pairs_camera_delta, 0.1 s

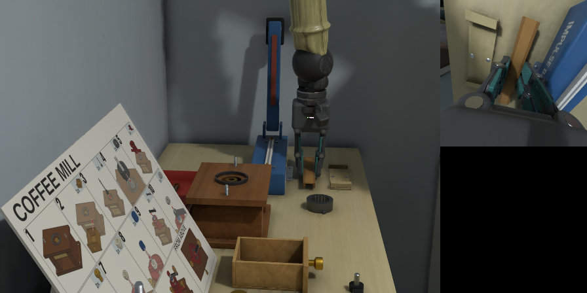R 198 42 1442, 1 95 30, -99 -3 12, 25. Camera 504, -1 -95 -30

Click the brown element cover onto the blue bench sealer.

position x=-1 y=-30 z=-10 grip=-25
